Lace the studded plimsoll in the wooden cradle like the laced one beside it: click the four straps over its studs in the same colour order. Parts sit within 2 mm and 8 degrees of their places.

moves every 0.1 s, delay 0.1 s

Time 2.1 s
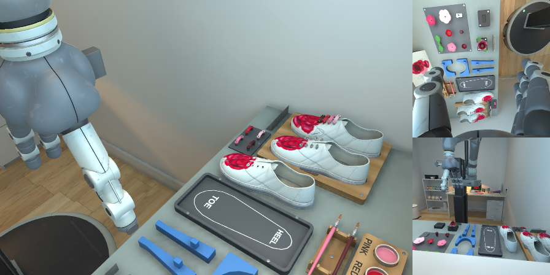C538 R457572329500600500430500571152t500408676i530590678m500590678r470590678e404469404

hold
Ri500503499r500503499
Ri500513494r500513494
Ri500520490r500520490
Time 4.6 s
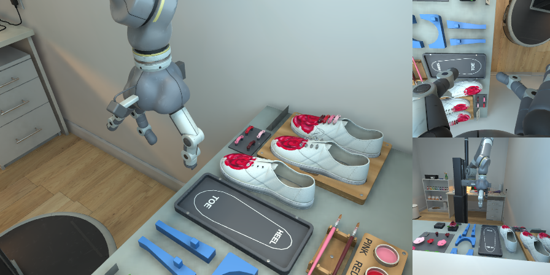C538 R477604380499600500423500564074t500441676i530625657m500539669r470625657e415477430

R515524539500498500500t500511494m500490497e511523532
R513520533t500512489m500489499e508517522
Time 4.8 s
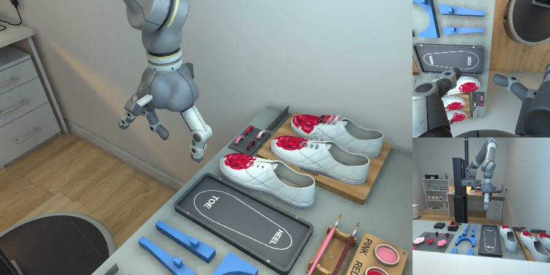C538 R481609389500600500421500562062t500447676i530625657m500532661r470625657e418483439

R510515524t500511485m500488499e505513517
R506508514501499499500t500513487m500495500e503509512
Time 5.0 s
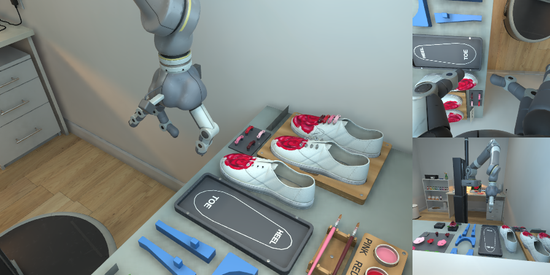C538 R484614397499600499421500561047t500455671i530625657m500526660r470625657e420487444

R501503506t500510492m500495500e500503505
Rt500508496
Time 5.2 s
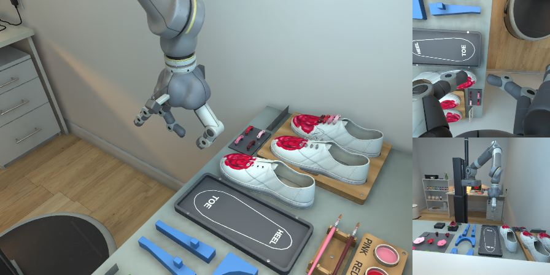C538 R485616400500600500421500561033t500463661i530625657m500520660r470625657e420489447

R499500499500500500500t500505499
Rt500505501
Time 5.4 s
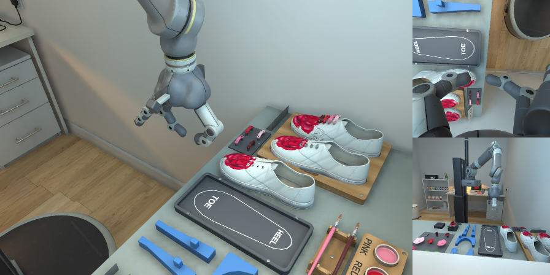C538 R485616401500600500420500561026t500469657i530625657m500518660r470625657e420489447

Rt500507501
B505500500
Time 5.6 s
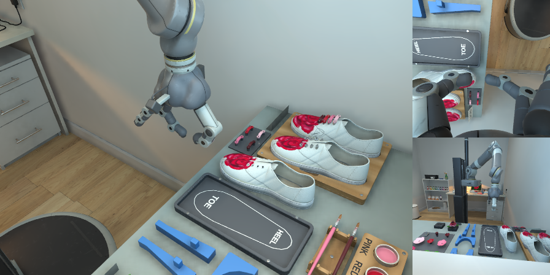C538 R485616400500600500420500561022t500471658i530625657m500517660r470625657e420489447

Rt500506500 B516500498
Rt500505500 B529500497
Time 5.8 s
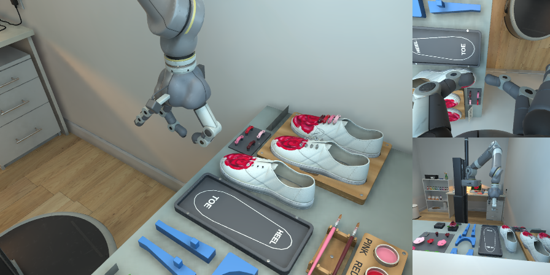C538 R485616401500600500420500561018t500475658i530625657m500517660r470625657e421489448

Rt500501500 B541500496
Rt500501498i500498502m500496498r500498502 B550500495
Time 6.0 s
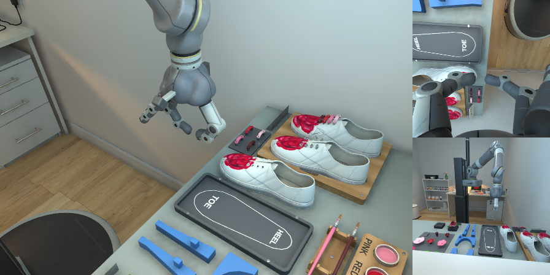C538 R490616404500600500421500561016t500478658i530625657m500517660r470625657e425489451

Rt500501499i500500501m500499500r500500501 B557500494
Rt500502499i500499501m500498499r500499501 B561500493
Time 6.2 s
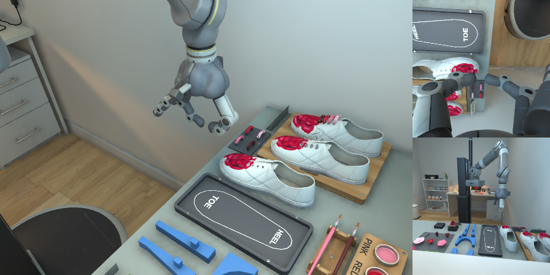C538 R497616411500600500421500561014t500479658i530625657m500516660r470625657e433489458

Rt500504499i500496503m500495498r500496503 B561499493
Rt500502501i500501499m500501501r500501499 B559499494
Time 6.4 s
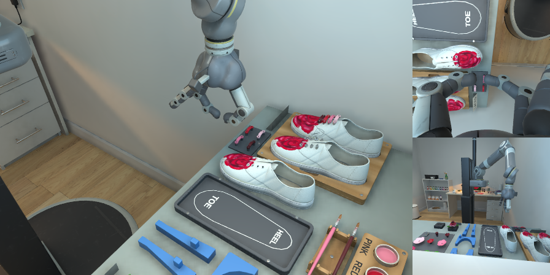C538 R507616419500600500422500562012t500479657i530624657m500515659r470624657e443489467

Rt500501501i500505496r500505496 B553500496
Ri500505496r500505496 B545500497
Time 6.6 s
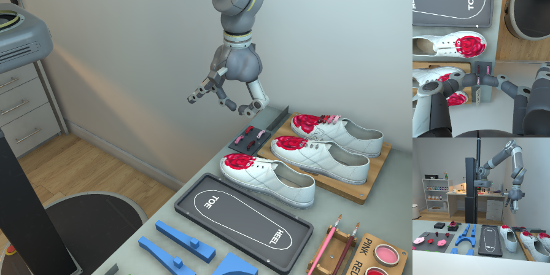C538 R517616426500600500422500563008t500481657i530619662m500513659r470619662e453489475

Ri500503497r500503497 B535500496
Rm500501500 B523500497
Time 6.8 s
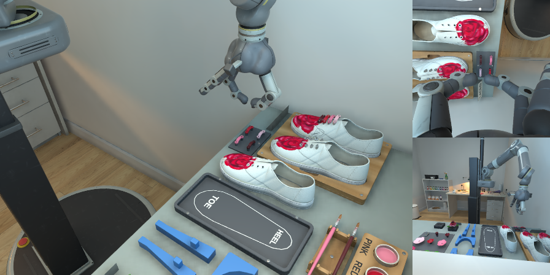C538 R524616433500600500423500563011t500481658i530624658m500515660r470624658e461489482

R499499499 B510500499
Ri500503497r500503497
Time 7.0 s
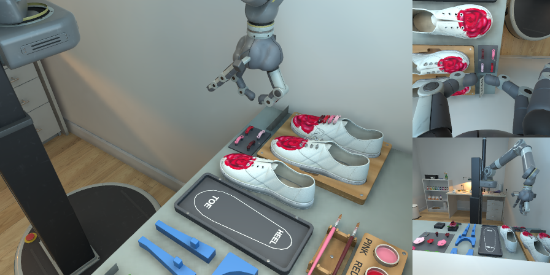C538 R529617436500600500423500564011t500481658i530623659m500516660r470623659e465489485

hold
hold
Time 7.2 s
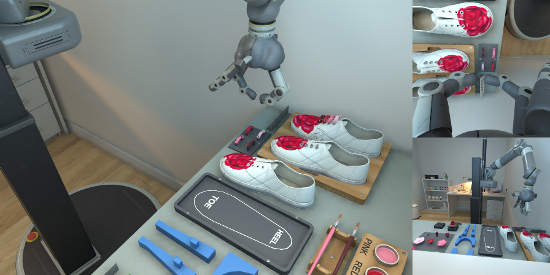C538 R529616436500600500423500564012t500481658i530622659m500516660r470622659e466489485

hold
hold
